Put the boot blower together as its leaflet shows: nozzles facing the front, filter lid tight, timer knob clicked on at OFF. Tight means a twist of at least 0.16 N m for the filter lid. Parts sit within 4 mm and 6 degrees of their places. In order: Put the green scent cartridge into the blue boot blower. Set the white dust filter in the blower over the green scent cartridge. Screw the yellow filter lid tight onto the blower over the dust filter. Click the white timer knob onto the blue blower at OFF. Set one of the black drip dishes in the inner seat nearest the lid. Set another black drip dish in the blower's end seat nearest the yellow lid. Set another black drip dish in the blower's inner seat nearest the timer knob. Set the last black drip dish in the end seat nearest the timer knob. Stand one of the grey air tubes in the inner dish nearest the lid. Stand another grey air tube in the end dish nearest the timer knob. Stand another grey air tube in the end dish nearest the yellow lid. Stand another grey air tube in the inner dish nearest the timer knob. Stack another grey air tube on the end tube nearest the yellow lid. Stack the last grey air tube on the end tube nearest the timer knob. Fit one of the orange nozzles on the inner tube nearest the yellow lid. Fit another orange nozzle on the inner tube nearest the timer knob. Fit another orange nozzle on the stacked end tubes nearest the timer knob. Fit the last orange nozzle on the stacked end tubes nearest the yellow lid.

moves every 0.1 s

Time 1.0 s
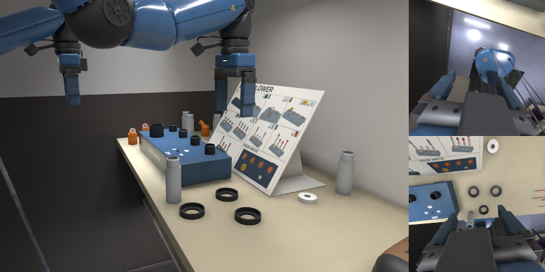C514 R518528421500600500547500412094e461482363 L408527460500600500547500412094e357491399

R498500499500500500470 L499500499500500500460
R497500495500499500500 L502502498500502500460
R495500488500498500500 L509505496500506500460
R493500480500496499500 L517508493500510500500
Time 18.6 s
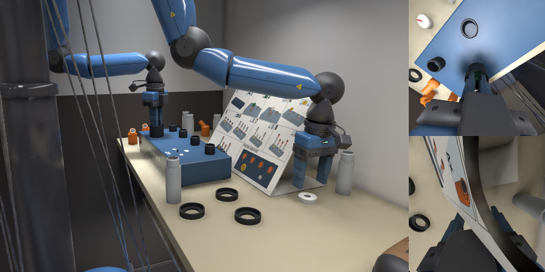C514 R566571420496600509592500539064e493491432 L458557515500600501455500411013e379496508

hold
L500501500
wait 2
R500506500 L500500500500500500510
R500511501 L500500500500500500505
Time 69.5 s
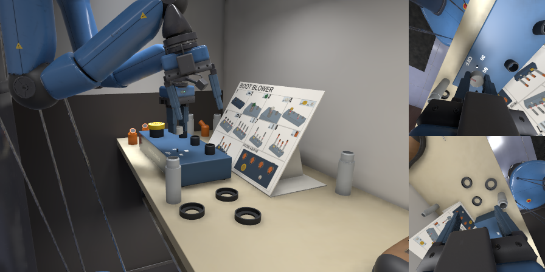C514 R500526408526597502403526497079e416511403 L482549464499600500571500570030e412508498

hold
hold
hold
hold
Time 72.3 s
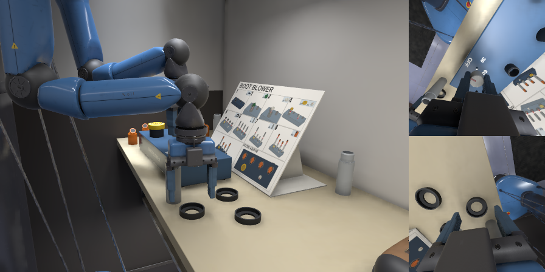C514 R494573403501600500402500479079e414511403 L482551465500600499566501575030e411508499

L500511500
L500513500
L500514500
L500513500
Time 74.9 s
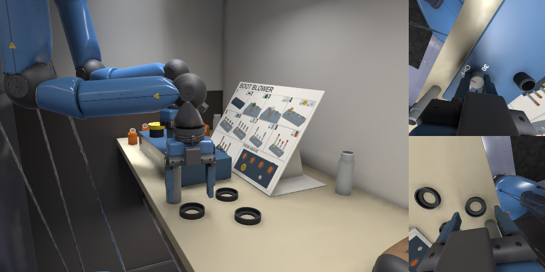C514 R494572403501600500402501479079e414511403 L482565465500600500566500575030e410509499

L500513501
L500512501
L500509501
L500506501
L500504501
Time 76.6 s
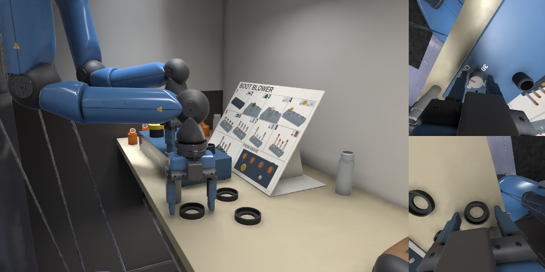C514 R494581403499600500402499479078e415511403 L482564465500600500566500575045e409509499

hold
R500501500
hold
hold
hold
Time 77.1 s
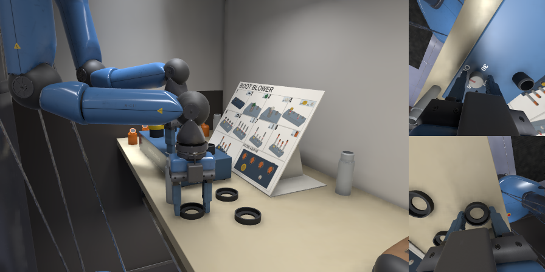C514 R494581403499600500402499479056e416511403 L482564465500600500566500575045e409509499

hold
R500492500 L500492500
R500483500 L499483500
R500474500 L498476502
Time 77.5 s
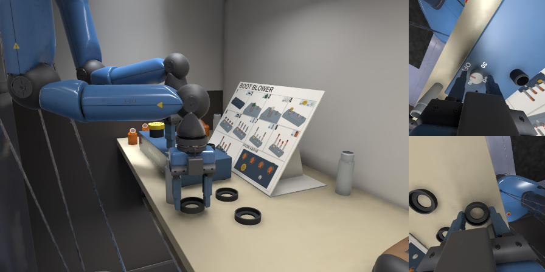C514 R494576403500600500402500479056e415511403 L482559465500600500566500575045e409509499

R499467500 L496472505500501500500
R499457501 L492471512500504500500
R499451502 L487472519500506500500
R499454507500498500500 L481478526499508499500
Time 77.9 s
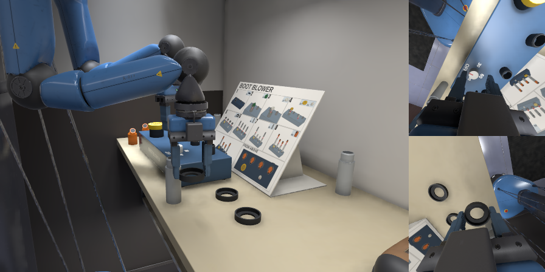C514 R494557404500600500402500478056e415511403 L477547471501600499571500570045e407509501

R498461513500497500500 L477486532499511498532
R498470522500495499500 L472494538500513498500
R497479531500493497500 L469498543501514499500
R496489541501490498500 L468500545501515500500
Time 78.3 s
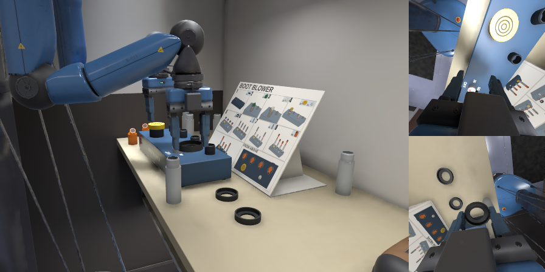C514 R493545415503600500405503470056e416511403 L465544489503600498584498555067e392511508

R495497548501488500500 L469501545502515500500
R494502551500488501500 L472502545502514501500
R494504552500487501500 L477503546502514502500
R494504553501487501500 L484505548501515502500
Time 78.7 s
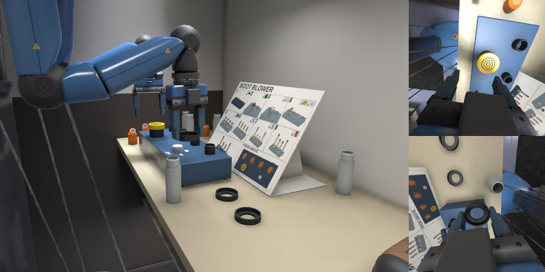C514 R491546438502600500413502452056e420511404 L453545509502600499594499535077e377510508

R494504553501487502500 L490507549501515502500
R494504554500487502500 L497508551501515502500
R494504554500487501500 L503510552501515501500
R495504554500487500500 L508511553501514500500
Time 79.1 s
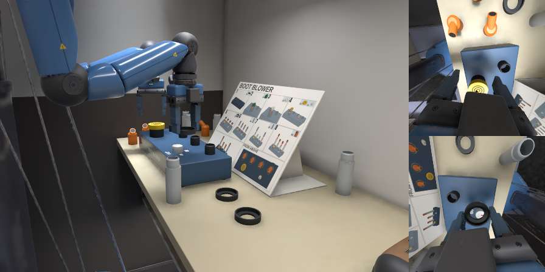C514 R488548461500600499424500435056e428510410 L453548531500600499599500512077e380510503

R495504554501487500500 L510511554501514500500
R494504554501487500500 L511511554501515500500
R494503553501488500500 L510511554501515500500
R494503553501488500500 L510511554501515500500
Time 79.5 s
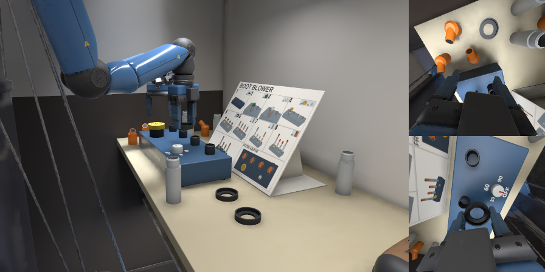C514 R485549485501600500437500422056e435508422 L457553554500600499599500490077e392511508

R495503552500487500500 L511512553501514500500
R495503549500488500500 L510516547501513500500
R495503543501490500500 L508521540501511500500
R496502533501493500500 L506525531501508500500
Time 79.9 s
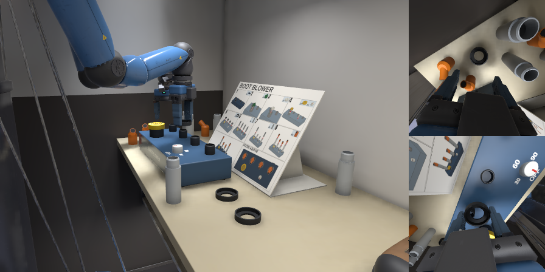C514 R483551505501600499451500413056e440502437 L461561574500600499596500472077e403510518

R498501525501495500500 L504526522501506499500
R499500516501497500500 L503524512
R499499508 L502521504501501500500
R499500502500499500500 L501515501
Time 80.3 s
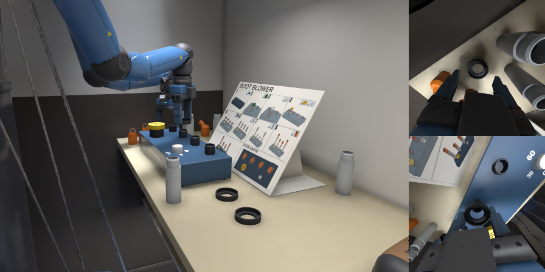C514 R483551511501600500455500411056e442499442 L462572578500600500595500468077e405509522

L500509500
hold
hold
hold
R500501500
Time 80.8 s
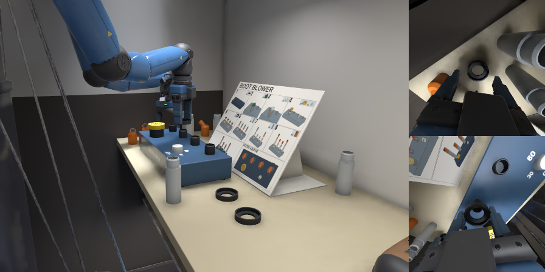C514 R483551511501600500455500411056e442499442 L462573578500600500595500468077e405509522

R499503499
R499505499
R500507499500500501500
R500510499
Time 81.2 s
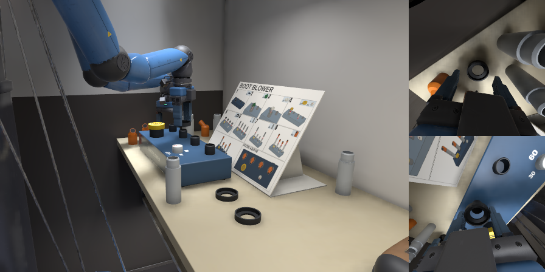C514 R482553511500600500455500411056e442499442 L462573578500600500595500468077e405509522

R500511500
R499511500
R499511500
R500512500
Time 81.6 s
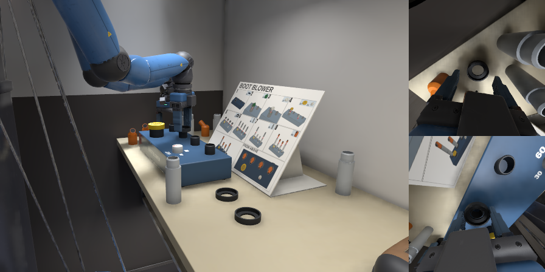C514 R482558511500600500455500411056e442499442 L462573578500600500595500468077e405509522

R500511500
R500509500
R500508500
R500506500
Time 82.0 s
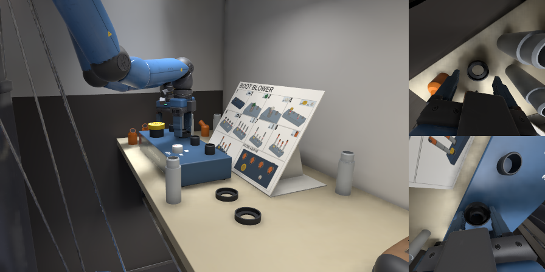C514 R482563511500600500455500411056e442499442 L462573578500600500595500468077e405509522

R500504500
hold
hold
R500500500500500500514 L501502500
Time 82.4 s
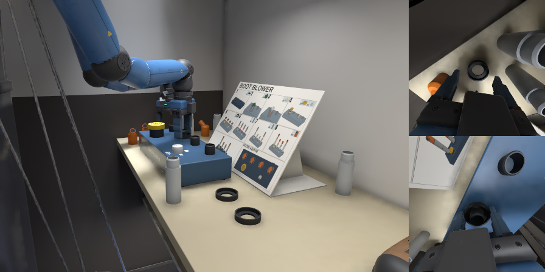C514 R482564511500600500455500411056e442499442 L462573578500600500595500468077e405509522

L501504500
L501507501
L501510501
L501512500
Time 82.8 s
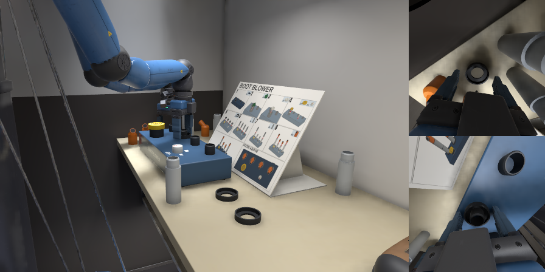C514 R482564511500600500455500411070e442499442 L462577578500600500595500468077e406509522

L501511500
L500509500500501500500
L500508500500501500475
L500505500
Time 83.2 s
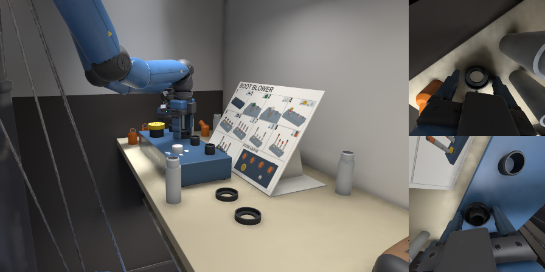C514 R482564511500600500455500411070e442499442 L462581578500600500594500467077e407508523

L500502500
hold
hold
hold
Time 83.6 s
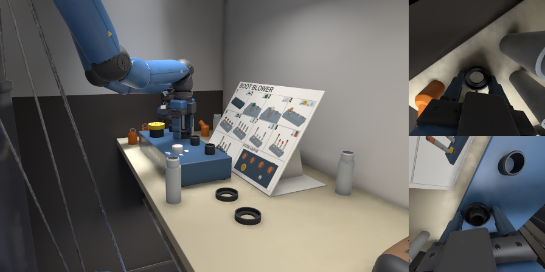C514 R482564511500600500455500411070e442499442 L462581579500600500594500467056e407508523

hold
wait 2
R500492500 L500492500
R500484499 L500484500
R500476497 L500476500
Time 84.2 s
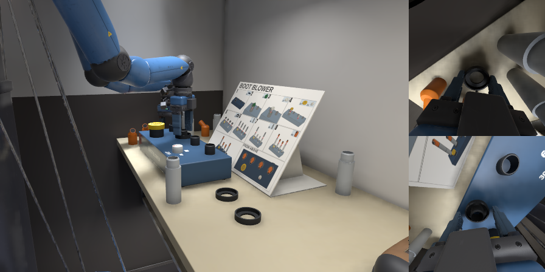C514 R483561511500600500455500411070e442499442 L463578579500600500594500467056e406508523

R501471494 L500468499
R504468488500499500500 L500462496
R507469480500498500500 L501461491
R511473471500497500500 L503465483
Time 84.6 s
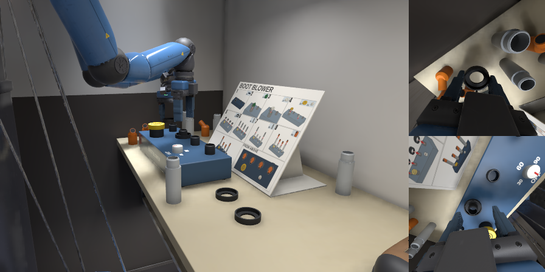C514 R485546504500600500457500410070e442501439 L463560576500600500594500467056e405509521

R514479464500497500508 L506471475
R517486457500496499500 L507480466
R518490453501495498500 L508487459
R519491451503495497500 L510492454
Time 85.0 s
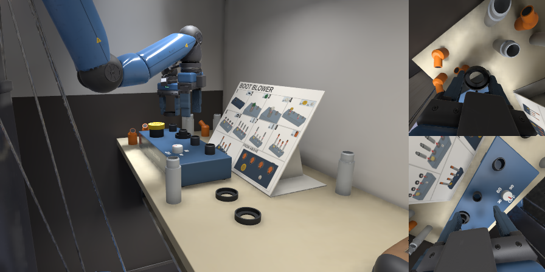C514 R492539485502600503463503407078e441505429 L466552560500600500594500467056e403510516

R520492451503495495500 L510495452
R520493452502496495500 L508497456
R519493452501496495500 L508498461
R519497453500495497500 L507498469
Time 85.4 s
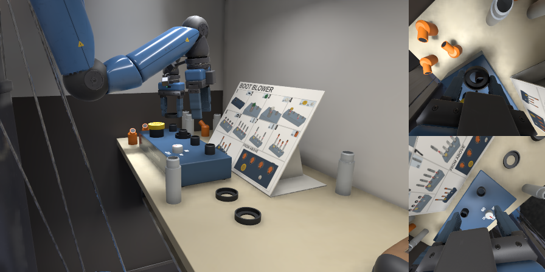C514 R501536463509599507470509405078e437508417 L470551541500600500594500467056e399511511

R519503453498495499500 L505498477
R518509453497495501500 L503499486
R517513454496496502500 L502500493
R516519454495496505500
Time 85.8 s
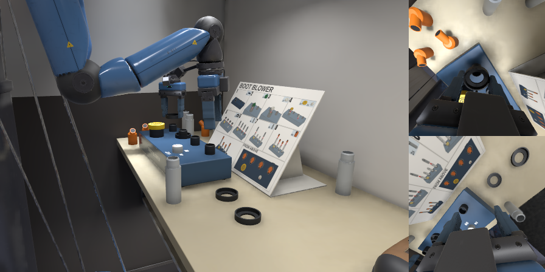C514 R508541443506600503477505403078e436509411 L471551536500600500594500467056e398511510

R515523455495495507500
R516524456497495504500
R517524456499495501500
R516524455499495500500
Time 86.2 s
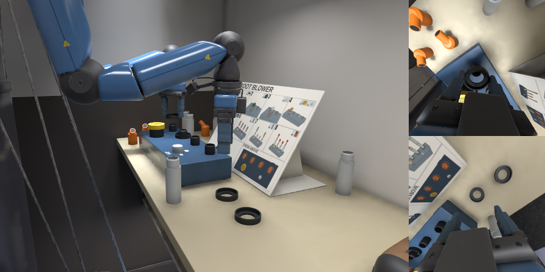C514 R515551423500600501485501401078e438509408 L471551536500600500594500467056e398511510

R517524456499496499500
R517525458500496499500
R515527461500496500500
R513526467499496500500
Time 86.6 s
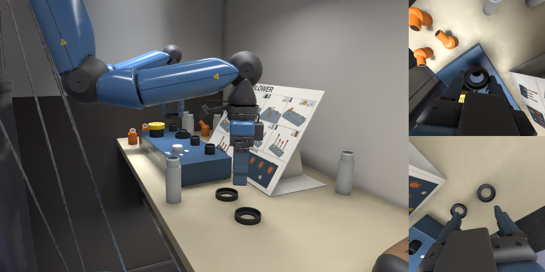C514 R522563405499600501491501400078e442508404 L471551536500600500594500467056e398511510

R511524474499497499500
R508521482
R505517489500499499500
R502512495
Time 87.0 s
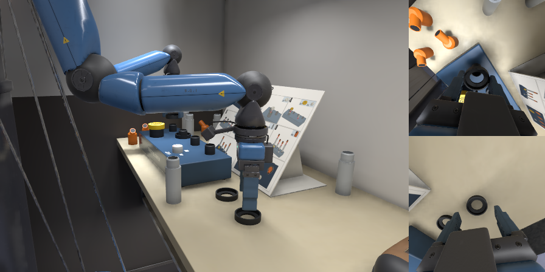C514 R525572397500600501494501400078e445507402 L471551536500600500594500467056e398511510

R500507499
R500503500
hold
hold
L499501499
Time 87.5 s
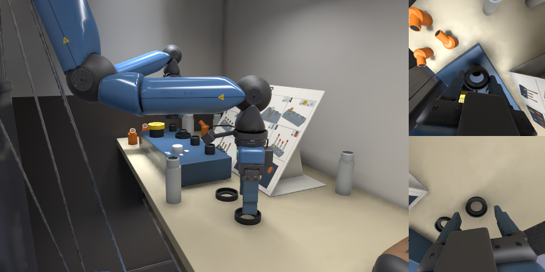C514 R525573397500600500494500400078e445507402 L471551536500600500594500467056e398511510

L499503499
L499506499
L499508499
L499509500
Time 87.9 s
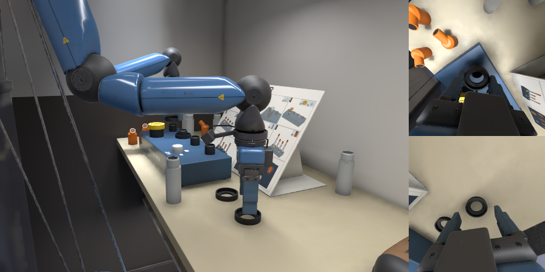C514 R525573397500600500494500400078e445507402 L471553536500600500594500467056e397511510

L500511500
L500512500
L500512500
L500511500
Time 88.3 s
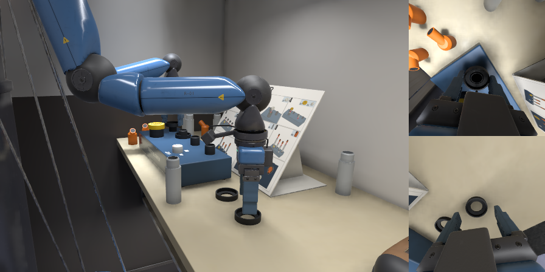C514 R525573397500600500494500400078e445507402 L471559536500600500594500467056e396511509

L500511500
L500510500
L500508500
L500506500
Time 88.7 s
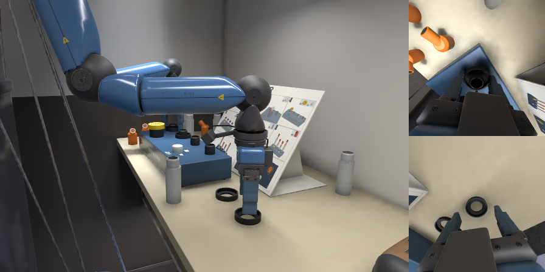C514 R525573397500600500494500400078e445507402 L471563536500600500594500467056e396511509

L500504500
hold
hold
R500505500 L500500500500500500514
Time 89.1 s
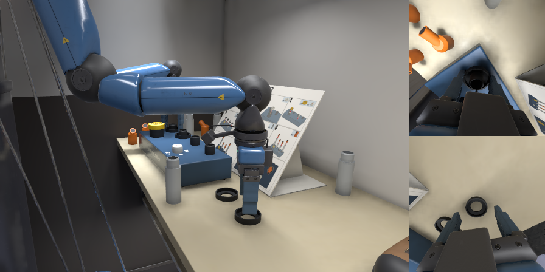C514 R525573397500600500494500400078e445507402 L471564536500600500594500467056e396511509

R501510500
R501512501
R501512501499500500500
R500512500
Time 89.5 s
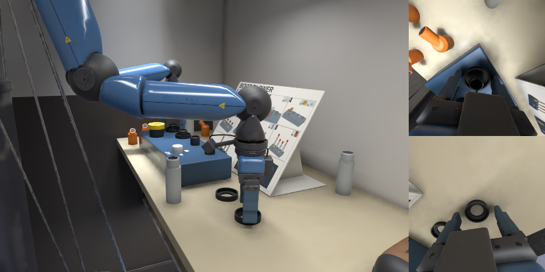C514 R525579398500600500494500400078e446507402 L471564536500600500594500467070e396511509

R500511500500500500474 L499500500
R501507500
hold
R500500500
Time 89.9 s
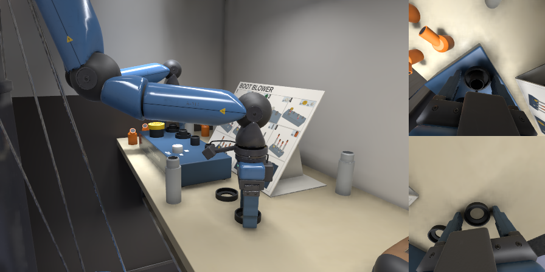C514 R525581398500600500494500400064e447507402 L471564536500600500594500467070e396511509

hold
hold
hold
hold
R498495505 L500492500
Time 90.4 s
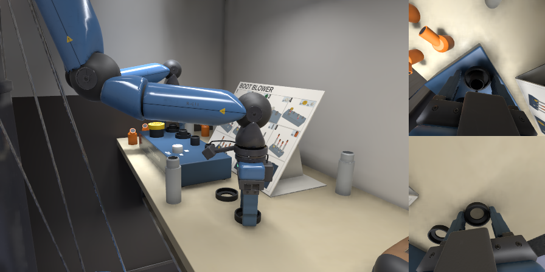C514 R525581398500600500494500400057e447507402 L471564536500600500594500467070e396511509

R496489512 L501484501
R493483518 L503480508501499500500
R491478524 L505480516502499499500
R489472531 L509480525503498499500
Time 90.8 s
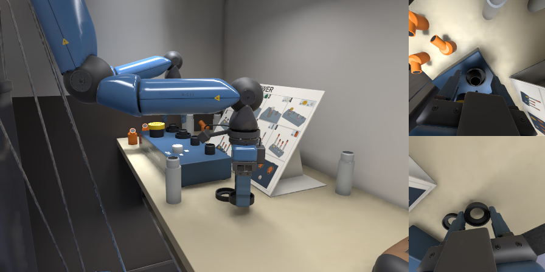C514 R522573407501600500494500400057e443508404 L472555540501600502595500468070e398511510

R487467536 L512481534503497499489
R486465538 L517487544504497499500
R487465538 L519494550506497499500
R487466538 L518497549506497499500
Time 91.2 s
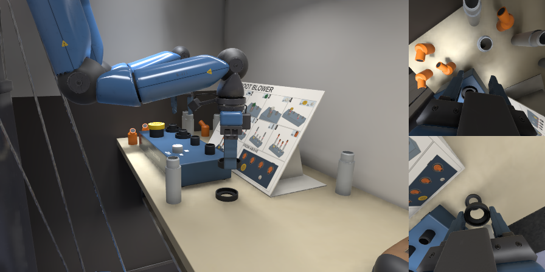C514 R516557424501600499494499400057e438509407 L480550560502600509596500473059e409509517

R487467538 L516498543505497498500
R486470539 L513498535504498498500
R485475540 L509498526503499499500
R485482542 L506499516502499499500
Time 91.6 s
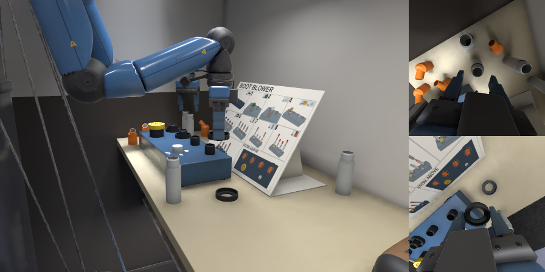C514 R510545441501600499494499400057e439509411 L485550574503599513597500475059e417506523

R485490544501500500500 L503499508
R484498546 L501499504
R483504547500500501500 L500500501501500500500
R482508548
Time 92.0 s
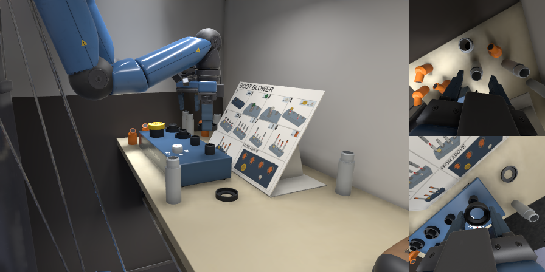C514 R504545459500600499494499400057e440508417 L486550576504599514597500476059e417506524

R482510548
R484510544
R486509539
R489507531
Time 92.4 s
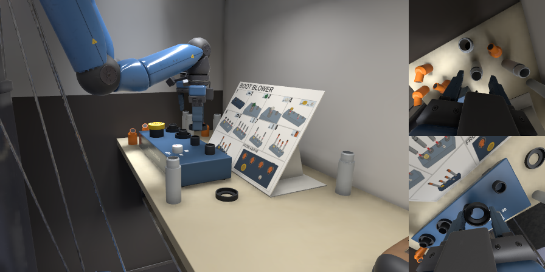C514 R497549479500600499494499400057e441506424 L486550576504599515597500476059e417506524

R492505523
R495503515
R497501508
R499500503
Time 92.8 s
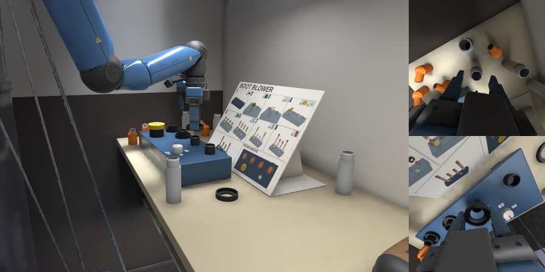C514 R494551486500600499494499400057e441505428 L486550576504599515597500476059e417506524

hold
hold
R500501499501500500500
R500504499
R500506499
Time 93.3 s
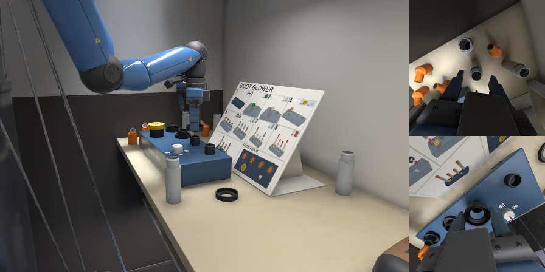C514 R494552486500600500494500400057e441505427 L486550576504599515597500476059e417506524

R500507499
R500509500
R500511500
R500512500
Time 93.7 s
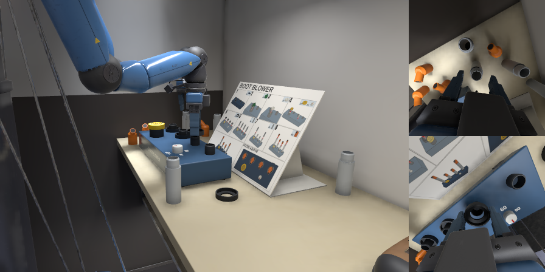C514 R494556486500600500494500400057e441505427 L486550576504599515597500476059e417506524

R500512500
R500512500
R500511500
R499510500
